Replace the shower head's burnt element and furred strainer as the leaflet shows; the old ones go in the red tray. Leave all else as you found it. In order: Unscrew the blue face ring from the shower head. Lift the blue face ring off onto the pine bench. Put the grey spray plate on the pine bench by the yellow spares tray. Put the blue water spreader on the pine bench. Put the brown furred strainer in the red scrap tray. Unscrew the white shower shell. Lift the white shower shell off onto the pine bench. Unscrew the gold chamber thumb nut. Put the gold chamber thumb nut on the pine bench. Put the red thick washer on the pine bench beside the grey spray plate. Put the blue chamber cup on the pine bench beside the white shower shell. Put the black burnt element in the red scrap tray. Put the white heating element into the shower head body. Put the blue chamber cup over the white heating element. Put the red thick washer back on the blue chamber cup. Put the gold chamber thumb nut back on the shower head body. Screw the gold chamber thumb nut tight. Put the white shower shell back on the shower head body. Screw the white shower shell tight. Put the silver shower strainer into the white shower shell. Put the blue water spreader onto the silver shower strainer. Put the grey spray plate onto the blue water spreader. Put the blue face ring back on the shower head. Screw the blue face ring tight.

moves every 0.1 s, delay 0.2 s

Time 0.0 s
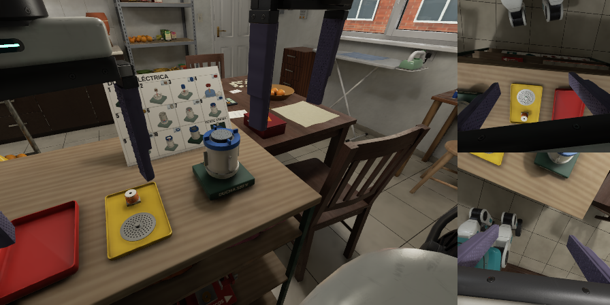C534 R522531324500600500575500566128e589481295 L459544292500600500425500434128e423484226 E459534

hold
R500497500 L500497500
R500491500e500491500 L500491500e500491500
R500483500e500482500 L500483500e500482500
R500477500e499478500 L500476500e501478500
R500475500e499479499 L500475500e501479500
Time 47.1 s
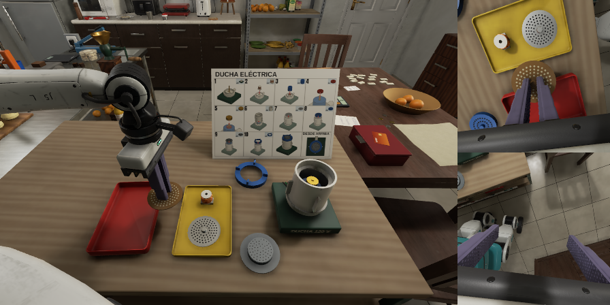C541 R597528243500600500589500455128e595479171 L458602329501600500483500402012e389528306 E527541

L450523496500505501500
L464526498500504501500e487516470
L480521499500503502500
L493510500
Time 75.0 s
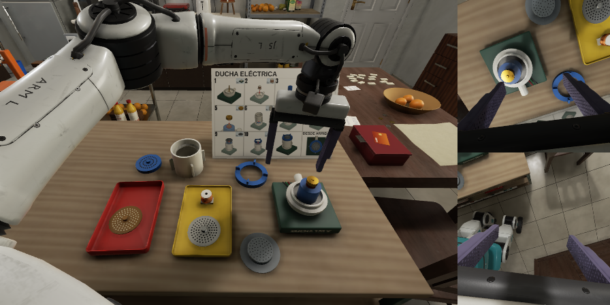C541 R597528243500600500589500455128e595479171 L541588340499600500405499530107e466517323 E527541

L514509494500517500500
L505503498500506499500
hold
hold
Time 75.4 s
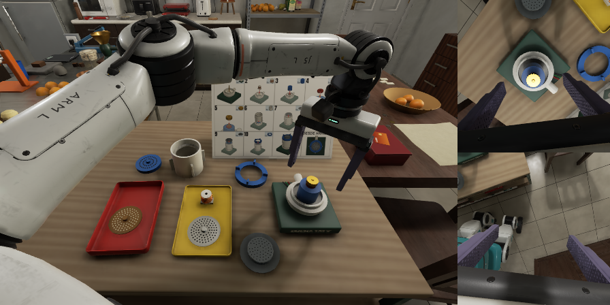C541 R597528243500600500589500455128e595479171 L550591336499600500423500563107e478521319 E527541

L500508500500499500460
L500515500500500500460
L500516500500500500460
L500513500
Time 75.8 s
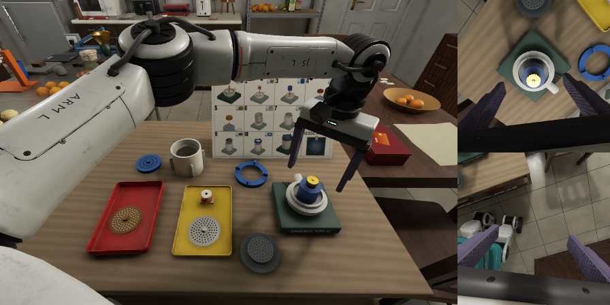C541 R597528243500600500589500455128e595479171 L551593336500600500423500563107e477522320 E527541

L500508500
L500502500500500500460
L500500500500500500469
hold
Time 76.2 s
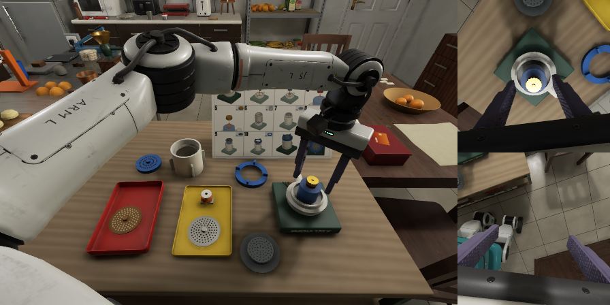C541 R597528243500600500589500455128e595479171 L551598336500600500423500564067e477525320 E527541

hold
hold
hold
hold
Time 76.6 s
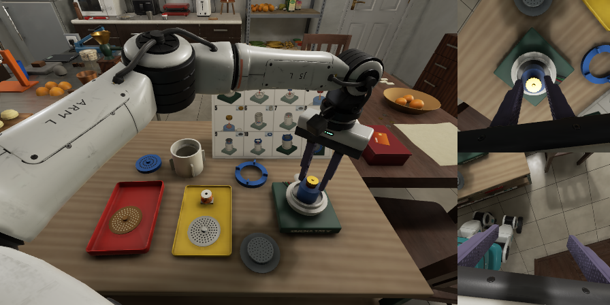C541 R597528243500600500589500455128e595479171 L551598336500600500423500564038e477525320 E527541

L500500500500500500462
hold
hold
hold
L500500500500487500500e500495499
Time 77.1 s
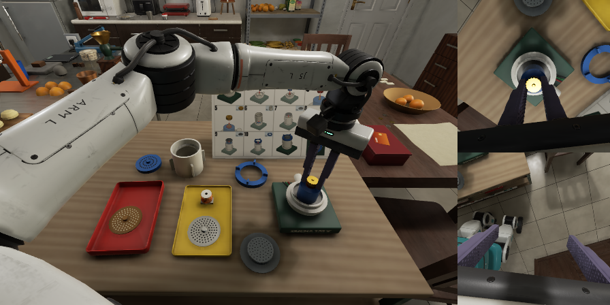C541 R597528243500600500589500455128e595479171 L551598336500600500423500564026e477525320 E527541

L500501500500463500500
L500502500500447500500
L500502500500443500500
L500501500500442500500
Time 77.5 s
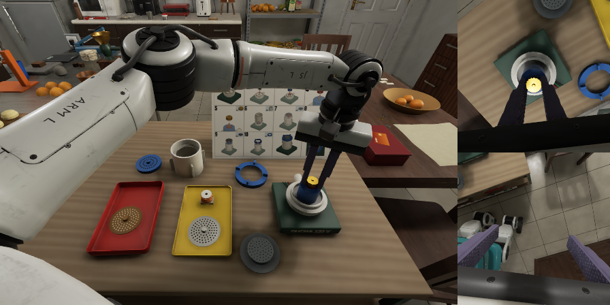C541 R597528243500600500589500455128e595479171 L551598336500600500405500532026e478523320 E527541

L500501500500442500500
L500500500500442500500e502491497
L500500500500442500500
L501500500500442500500
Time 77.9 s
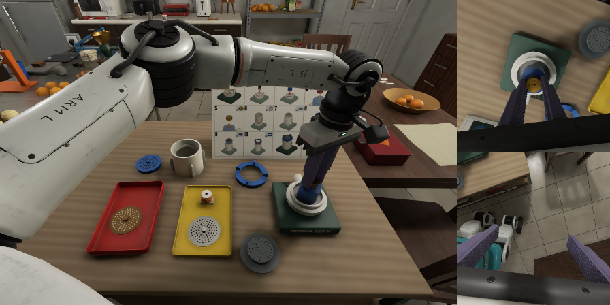C541 R597528243500600500589500455128e595479171 L551598336500600500415500447026e478522320 E527541

L501500500500442500500
L501500501500442500500
L501500501500442500500
L501500501500441500500
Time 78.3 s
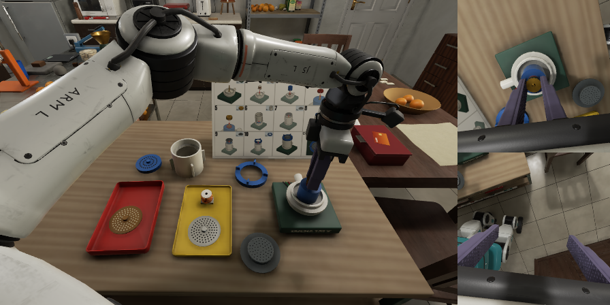C541 R597528243500600500589500455128e595479171 L551597336500600500486500401026e478518318 E527541

L501500501500441500500
L501500501500442500500e504491495
L501500501500442500500
L501500501500442500500
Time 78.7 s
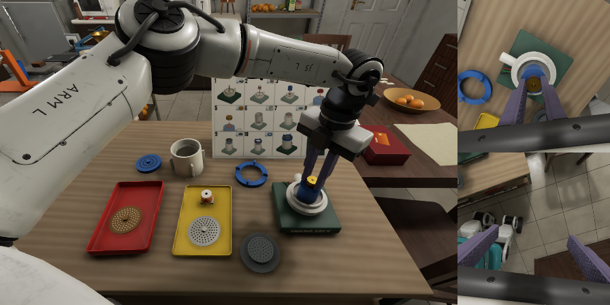C541 R597528243500600500589500455128e595479171 L551597336500600500568500427026e479516317 E527541

L500500501500442500500
L500500501500442500500
L500500501500442500500
L500500501501442500500
